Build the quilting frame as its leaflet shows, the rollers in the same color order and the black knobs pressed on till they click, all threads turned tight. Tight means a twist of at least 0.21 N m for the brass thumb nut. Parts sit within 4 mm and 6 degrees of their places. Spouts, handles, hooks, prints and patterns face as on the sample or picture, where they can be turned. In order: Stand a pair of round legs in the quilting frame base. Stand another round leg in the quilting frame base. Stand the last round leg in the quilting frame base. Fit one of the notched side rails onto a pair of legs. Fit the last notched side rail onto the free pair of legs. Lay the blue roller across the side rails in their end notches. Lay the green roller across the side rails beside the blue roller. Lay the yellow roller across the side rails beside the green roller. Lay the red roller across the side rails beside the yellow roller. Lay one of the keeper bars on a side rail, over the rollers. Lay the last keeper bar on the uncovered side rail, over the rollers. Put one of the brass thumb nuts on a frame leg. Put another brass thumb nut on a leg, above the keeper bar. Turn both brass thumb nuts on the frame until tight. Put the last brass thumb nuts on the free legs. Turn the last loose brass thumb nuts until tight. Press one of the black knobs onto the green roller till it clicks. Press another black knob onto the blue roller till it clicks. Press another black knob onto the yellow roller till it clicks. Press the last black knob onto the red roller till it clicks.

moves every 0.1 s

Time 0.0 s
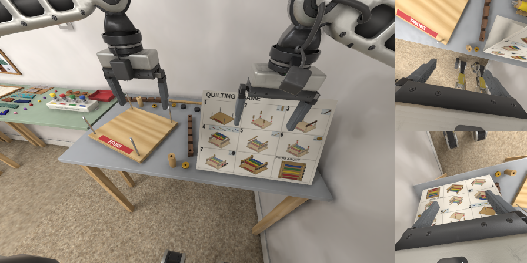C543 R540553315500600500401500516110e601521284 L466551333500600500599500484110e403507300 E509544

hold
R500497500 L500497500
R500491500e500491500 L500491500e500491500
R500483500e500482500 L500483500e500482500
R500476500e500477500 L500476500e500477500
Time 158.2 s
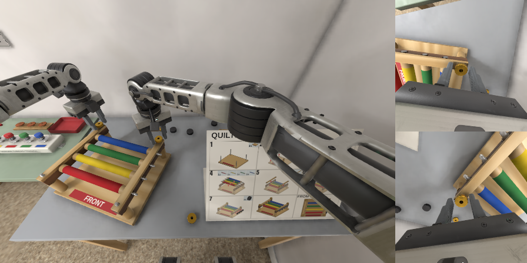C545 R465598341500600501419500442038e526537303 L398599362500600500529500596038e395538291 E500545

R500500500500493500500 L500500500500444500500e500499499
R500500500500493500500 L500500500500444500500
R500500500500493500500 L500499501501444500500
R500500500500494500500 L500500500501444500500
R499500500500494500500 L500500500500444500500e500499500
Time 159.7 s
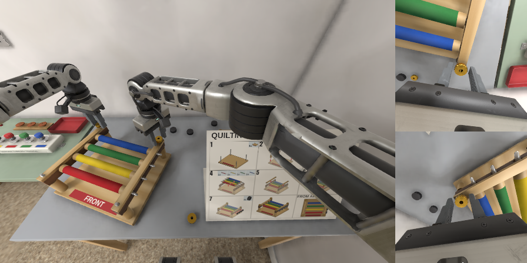C545 R465599341500600500442500419038e526536303 L398599362500600500405500531038e395538291 E500545

hold
R500499500500523500462 L500500500500523500462
R500500500500547500500 L500500500500546500500
R500500501500556500500 L500500500500556500500
R501500501500557500500 L500500500500556500500e500497502
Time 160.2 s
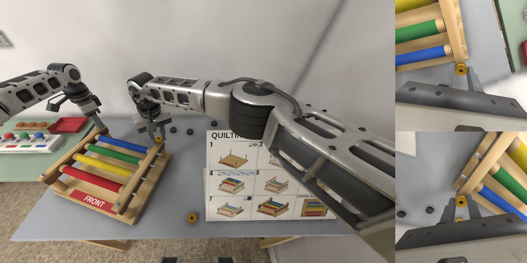C545 R465598341500600500408500460027e526535303 L398599362500600500435500576029e395539290 E500545

R501500501500558500500 L500500500500556500500
R501500501500557500500 L500500500500557500500
R501500501500557500500 L499500500500557500500
R502500501500557500500 L500500500500556500500
R502500501500557500500 L500500500500556500500e500497500
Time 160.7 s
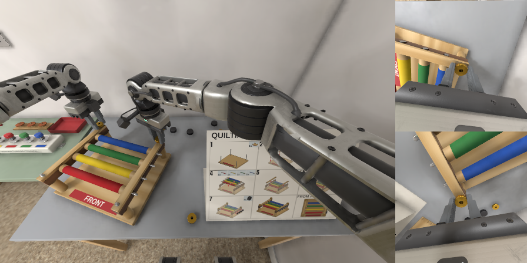C545 R465598341500600500421500561027e526535302 L398599362500600500533500594029e395538290 E500545

R502500501500558500500 L500500500500556500500
R502500501500558500500 L499500500500556501500
R502500501500557500500 L499500500500557500500
R503500500500557500500 L499500500500557500500
R503500500500557500500 L500500500500556501500e500497500
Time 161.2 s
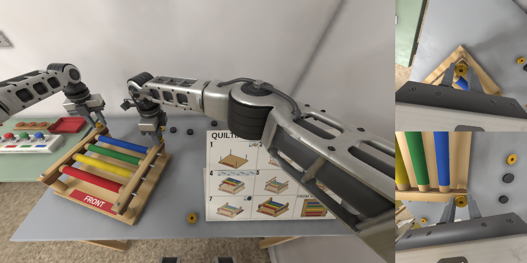C545 R465599341499600500515500599027e526535303 L398599362500600500598500518029e396538291 E500545

R503500500500557499500 L499500500500556501500
R503500499500557499500 L499500500500556500500
R503500499500557500500 L499500500500556500500
R502500499499557500500 L499500500500556500500
R502500499499557500500 L499500500501557500500e499498501
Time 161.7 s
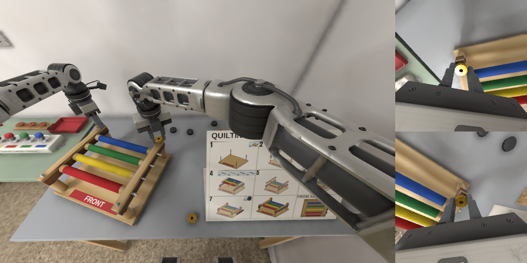C545 R465599341500600501593500536027e526535303 L399599362500600499565499424029e396538291 E500545

R502500499499557500500 L499500500501557500500
R502500498499557500500 L499500500500556500500
R501500498499557500500 L499500500500556500500
R501500499499557501500 L499500500501556500500
R501500499500557501500 L499500500501556500500e499497501
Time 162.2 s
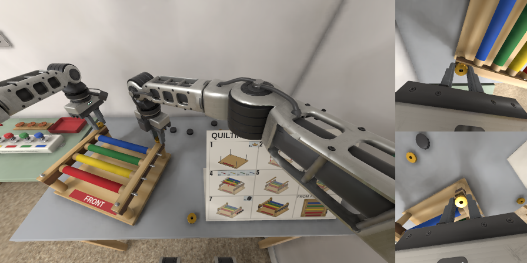C545 R465599341500600501577500436027e526535302 L398599362500600500467500406029e395538291 E500545

R501500499500557500500 L499500500500556500500
R500500499500557500500 L499500500501556500500
R500500499500557501500 L499500500501557500500
R500500500500553501500e502504501 L499500500500553500500
R500500500500534500500 L500500500500533500500
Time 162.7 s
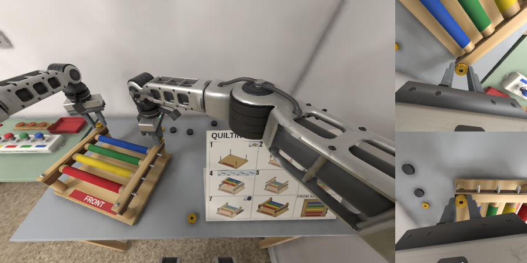C545 R465599341500600500484500401027e526536303 L398599362500600500402500480029e395537291 E500545

L499500500500512500500
R500500500500502500500
hold
hold
R500500500500477500511 L499500500500476500510e500497501
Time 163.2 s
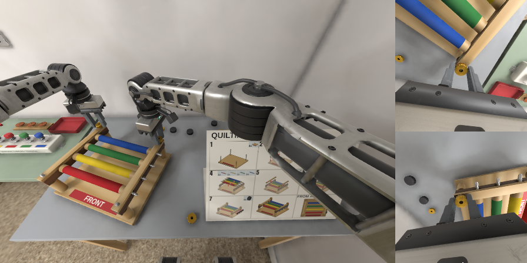C545 R465599341500600500476500403027e526536303 L398599362500600500401500487029e395537291 E500545

R500500500500454500500 L499500500500453500509
R500500500500444500500 L500500500500444500500
R500500500500444500500 L501500500500444500500
R500500500500444500500 L501500500500444500500
R500500500500444500500 L501500500500444500500e500497501
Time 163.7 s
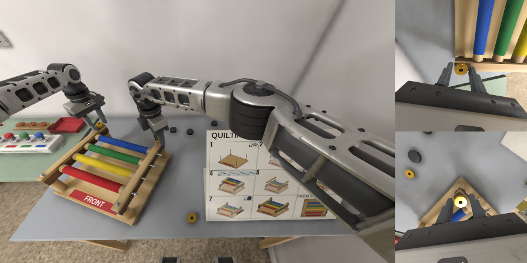C545 R465599341500600500571500429038e526536303 L398599362500600500460500408038e395538291 E500545

R500500500500444499500 L500500500500444500500
R500500500500444499500 L500500500500443500500
R499500500500444500500 L500500500500443500500
R500500500500444500500 L500500500500444500500
R500500500500444500500 L500500500500444500500
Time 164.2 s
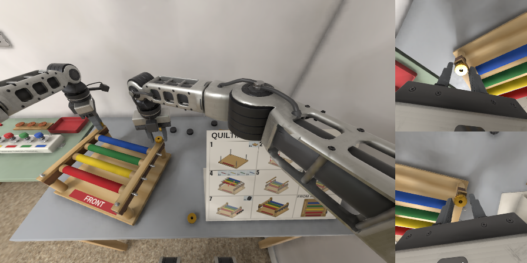C545 R465599341500600500597500526038e526536303 L398599362500600500560500420038e395538291 E500545

R500500500500444500500 L500500500500444500500e500497501
R500500500500444500500 L500500500500444500500
R500500500500444500500 L500500500500444500500
R500500500500444500500 L500501500500444500500
R500500500500444500500 L500500500500443500500
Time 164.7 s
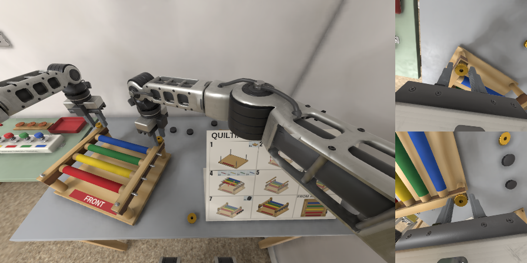C545 R465599341500600500526500596038e526536303 L398599362500600500599500512038e395538291 E500545

R500500500500444500500 L500500500500443500500
R500500500500444500500 L500500500500444500500e500498500
R500500500500444500500 L500500500500444500500
R500500500500444500500 L500499500500444500500
R500499500500444500500 L500500500500444500500
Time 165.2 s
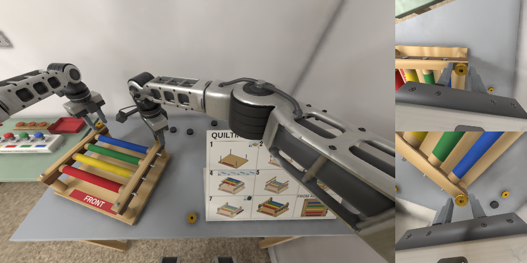C545 R465599341500600500430500571038e526536303 L398599362500600500540500592038e395538291 E500545

R500500500500444500500 L500500500500444500500
R500500500500444499500 L500500500501443500500e499499500
R500500500500445499500 L500500500500443500500
R500500500500444500500 L500500500500444500500
R500501500500444500500 L500501500500444500500
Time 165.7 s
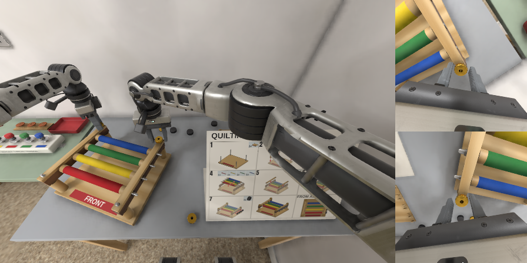C545 R466599341500600500403500476038e526536303 L398600362500600500440500580038e396539291 E500545

R500500500500444500500 L500500500500444500500e499499498
R500500500500448500500 L500500500500448500500
R500500500500467500500 L500499500500467500500
L500500500500488500500
hold
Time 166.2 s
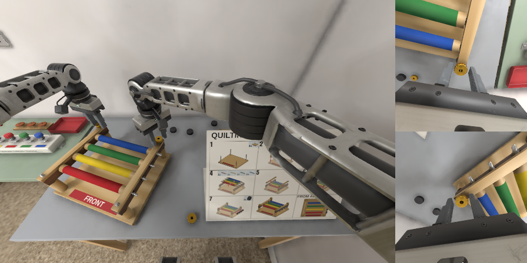C545 R465599341500600500434500425038e526536303 L398599362500600500405500531038e396538291 E500545

hold
R500500500500523500462 L500500500500523500462
R500500500500546500500 L500500500500546500500
R500500501500555500500 L500500500501556500500e498496499
R501500501500556500500 L500500500500556500500
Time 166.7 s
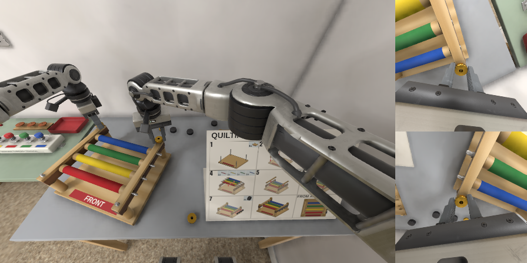C545 R465599341500600500402500479028e526536303 L398599362500600500443500582028e395538291 E500545

R501500501500557500500 L500500500500556500500
R501500501500557500500 L500500500500556500500
R501500501500556500500 L500500500500556500500
R502500501500556500500 L500500500500557500500
R502500501500556500500 L500500500500557500500e500497501
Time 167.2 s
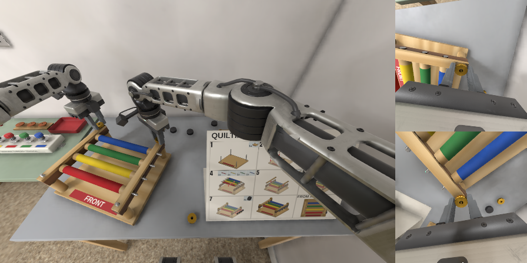C545 R465599341500600500433500574028e526536302 L399599362500600500543500590028e396538291 E500545

R502500501500556500500 L500500500500556500500
R502500501500557500500 L499500500500556500500
R503500500500557500500 L500500500500556500500
R503500500500556500500 L500500500500556500500
R501500500500556500500 L500500500500556500500e500498500
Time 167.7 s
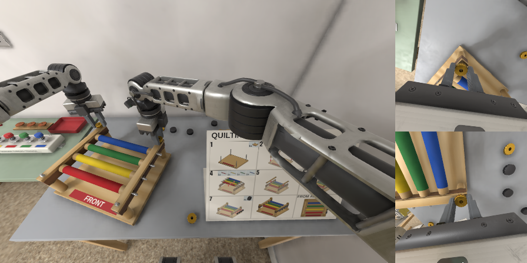C545 R465599341499600500530500595027e526536303 L398599362500600500600500509028e396538291 E500545

R501500500500556500500 L500500500500557500500
R501500500500556500500 L500500500500557500500
R501500500500556500500 L500500500500556500500
R501500500500556500500 L499500500500556500500
R501500500500556500500 L499500500500556500500e500497501
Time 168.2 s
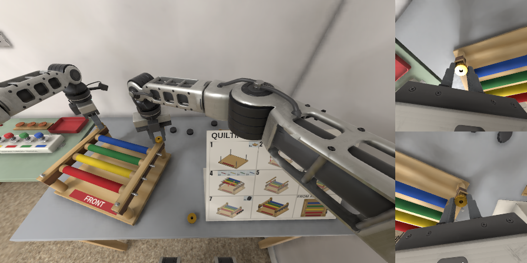C545 R465599341500600501598500522027e526536303 L398599362500600500557500418028e396538291 E500545

R501500500500556500500 L499500500500556500500
R501500500500556500500 L499500500500556500500
R501500500500557500500 L499500500500556500500
R501500500500557501500 L499500500500556500500
R501500500500556501500 L499500500500557500500e500498500
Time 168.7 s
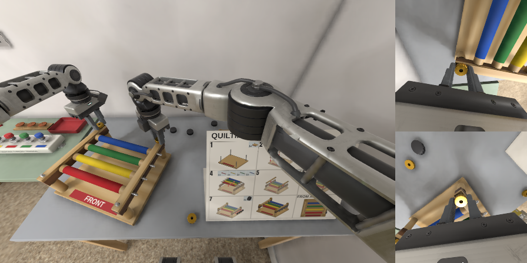C545 R465599341500600500568500426027e526536302 L399600362500600500458500409028e396538291 E500545

R501500500500556501500 L499500500500557500500
R501500500500556500500 L499500500500556500500
R501500500500556500500 L499500500501556500500
R501500500500552501500 L499500500501552500500e498497498
R502500500500533500500 L499500500500533500500
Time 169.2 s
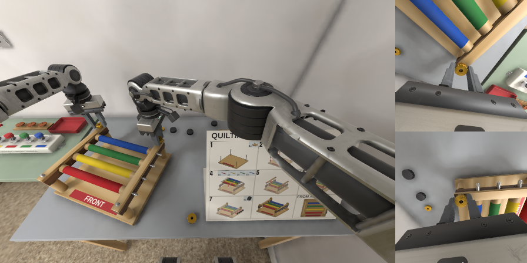C545 R465599341500600500477500403027e526536302 L398600362500600500401500485028e395537291 E500545

R502500500500512500500 L499500500500512500500
R501500500500502500500
hold
R501500500500496500511 L499500500500496500510
R502500500500477500500 L499500500500476500500
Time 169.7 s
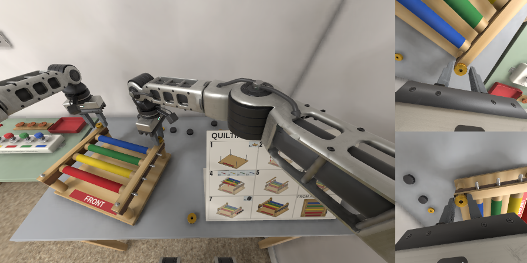C545 R465599341500600500478500402038e526536302 L398600362500600500401500484038e395537291 E500545

R501500500500456500500 L500500500500455500500
R500499500500445500500 L501500500500446500500
R500500499500444500500 L501500500500444500500
R500500500501444500500 L500500500500444500500e500497501
R500500500501444500500 L500500500500444500500
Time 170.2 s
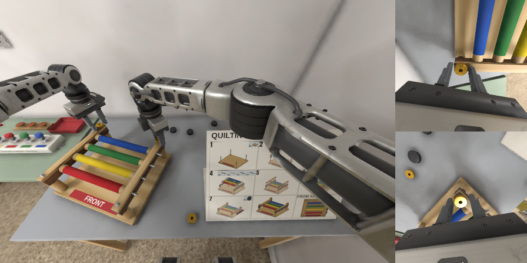C545 R465599341499600500571501429038e527535303 L398600362500600500461500408038e395537291 E500545

R500500500500444499500 L500499500500444500500
R500500500500444499500 L500500500500444500500
R499500500500444500500 L500501500500443500500
R500500500500444500500 L501500500500443500500
R500500500500444500500 L501500500500444500500e500498501
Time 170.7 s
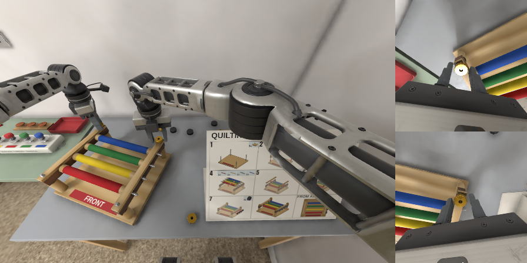C545 R465599341500600500597500525038e526535303 L398600362500600500560500420038e395538291 E500545

R500500500500444500500 L500500500500444500500
R500500500500444500500 L499499500500444500500
R500500500500444500500 L500500500500444500500
R500500500500444500500 L500501500500444500500
R500500500500444500500 L500501500500444500500e500499499
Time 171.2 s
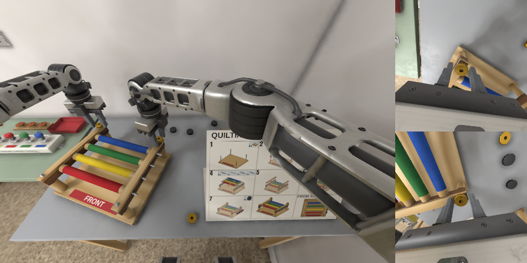C545 R465599341500600500527500596038e526535303 L398600362500600500599500512038e395538291 E500545

R500500500500444500500 L500500500500444500500
R500500500501444500500 L500499500500444500500
R500500500501444500500 L500500500500444500500
R500500501500444499500 L500500500500444500500e500498500
R500500500500444499500 L500500500500443500500
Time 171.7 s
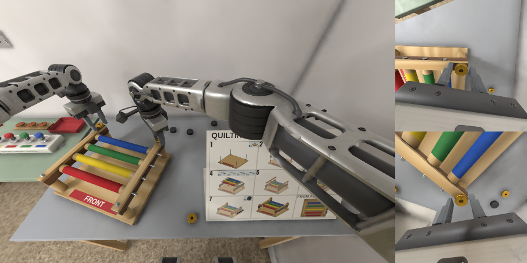C545 R465599341500600501430500572038e526536303 L398600362500600499539501592038e396538291 E500545

R500500499500444500500 L500499500501443500500
R500500500500444500500 L500500500500444500500
R500500501500444499500 L500500500500444500500
R500500500500444499500 L500501500500444500500e500498500
R500500500500444500500 L500500500500444500500
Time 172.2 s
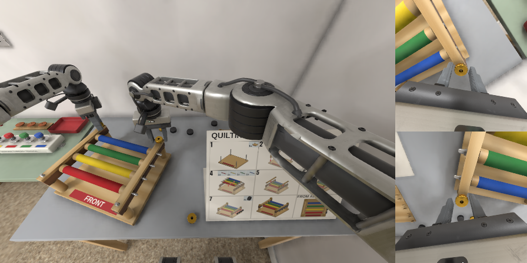C545 R466599341500600501403500476038e526536303 L398600362500600500440500580038e396538291 E500545

R500500500500444500500 L500499500500444500500
R500500500500448500500 L500500500500448500500
R500500500500467499500 L500501500500467500500
L500500500500488500500
R500500500500498500500
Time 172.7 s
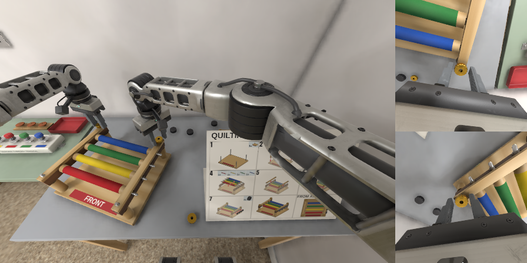C545 R465599341500600501434500425038e526536303 L398600362500600499405500531038e396539291 E500545

R500500500 L500500500
R500500500500504500462 L500500500500504500462
R500500500500524500500 L500500500500523500500
R500500500500544500500 L500500500500544500500
R501500501500554500500 L500500500501554500500e498497499
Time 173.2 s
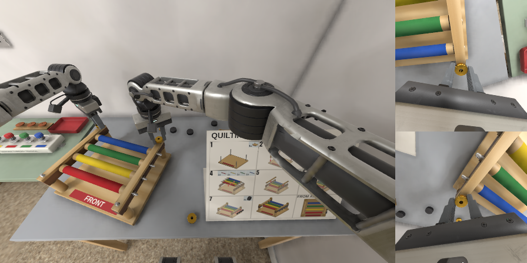C545 R465599341500600500409500459029e526536303 L398600362500600500427500569028e396539291 E500545

R501500501500556500500 L500500500501556500500
R501500501500556500500 L499500500500556500500
R501500501500556500500 L499500500500556501500
R501500501500557501500 L500500500500556501500
R502500501500557501500 L500500500500556500500e500497500
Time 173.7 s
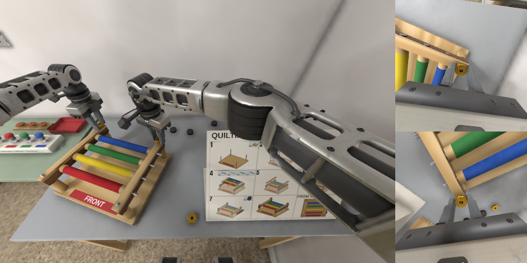C545 R465599341500600500419500559029e526536302 L399600362500600500523500597028e396539291 E500545

R502500501500556500500 L500500500500557500500
R502500501500556500500 L500500500500557500500
R502500500500556500500 L500500500500556500500
R503500500500556500500 L500500500500556500500
R503500500500556500500 L500500500500556500500e500496500
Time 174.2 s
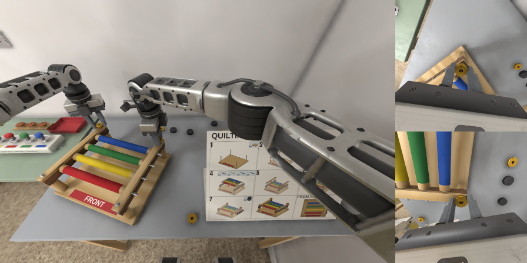C545 R465599341499600500510500600029e526536302 L399600362500600500596500529027e396539291 E500545

R503500500500557500500 L500500499500556500500
R503500499500557499500 L500500499500556500500
R503500499500556499500 L500500499500556500500
R503500499499556499500 L499500499500557500500
R502500499499556500500 L499500499500557500500
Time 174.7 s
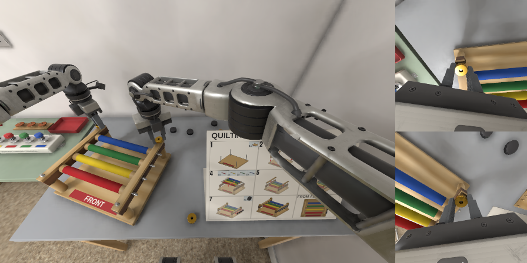C545 R465599341499600501591500541029e526535302 L399600362500600500573500431027e396538291 E500545

R502500498499556500500 L499500499500556500500e499498498
R502500498499556500500e503505500 L499500499501556500500
R502500498499556500500 L499500500500556500500
R501500498499556500500 L499500500500556500500
R501500498499556501500 L499500500500556500500
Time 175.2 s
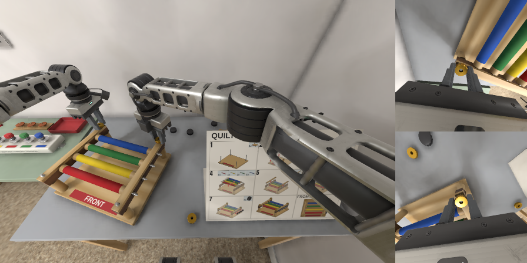C545 R465599341500600501582500442029e526537302 L399600362500600500477500403027e396538291 E500545

R501500498499556501500 L499500500500556500500
R501500498499556501500 L499500500500556500500e500497501
R500500499500556501500 L499500500500556500500
R500500499500556500500 L499500500500556500500
R500500499500552500500 L499500501500553500500
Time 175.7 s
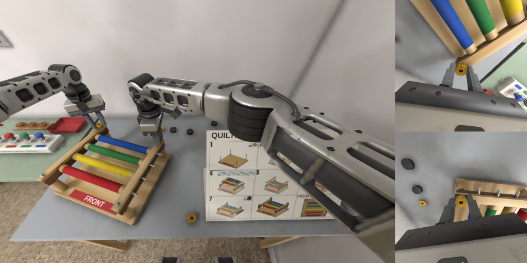C545 R465599341500600500492500400029e526537302 L398600362500600500405500470027e395537291 E500545

R500500499500533500500 L499500501500533500500
R500500500500512500500 L499500501500512500500
R500500500500502500500
hold
L500500500500500500500
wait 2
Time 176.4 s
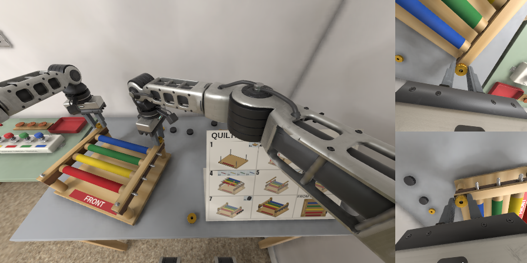C545 R465599341500600500472500404029e526537302 L398600362500600500400500490027e395538291 E500545

hold
R500500500500477500510 L500500501500480500511
R500500500500454500509 L500500501500460500500
R500500500500445500500 L499500501500453500500
R500500500500444500500 L500500500500453500500
